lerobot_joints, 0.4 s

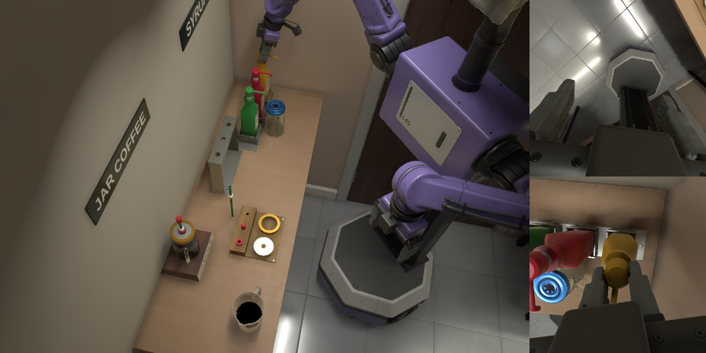R joints 162 26 -61 111 34 -35 -52, 284 -625 242, 21 -10 -97, -42 -91 0, 27. L joints 156 51 44 118 96 102 -163, 408 227 409, 0 0 -100, 0 -100 0, 94. Torso joints 821. Base. Camera 868 485 1280, -27 -50 -82, -89 46 1
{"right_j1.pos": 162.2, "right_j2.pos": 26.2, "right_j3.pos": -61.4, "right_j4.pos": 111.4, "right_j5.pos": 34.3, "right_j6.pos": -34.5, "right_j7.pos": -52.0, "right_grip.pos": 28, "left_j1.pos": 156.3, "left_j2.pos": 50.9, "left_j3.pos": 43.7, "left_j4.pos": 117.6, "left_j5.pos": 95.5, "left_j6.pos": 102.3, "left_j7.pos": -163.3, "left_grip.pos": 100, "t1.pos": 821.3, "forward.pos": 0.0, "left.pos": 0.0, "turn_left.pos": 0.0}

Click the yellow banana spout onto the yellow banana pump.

{"right_j1.pos": 160.4, "right_j2.pos": 23.6, "right_j3.pos": -62.3, "right_j4.pos": 111.7, "right_j5.pos": 38.5, "right_j6.pos": -38.1, "right_j7.pos": -54.6, "right_grip.pos": 0, "left_j1.pos": 156.7, "left_j2.pos": 51.2, "left_j3.pos": 43.5, "left_j4.pos": 117.7, "left_j5.pos": 95.4, "left_j6.pos": 102.5, "left_j7.pos": -163.5, "left_grip.pos": 100, "t1.pos": 821.0, "forward.pos": 0.3, "left.pos": 0.0, "turn_left.pos": 0.0}
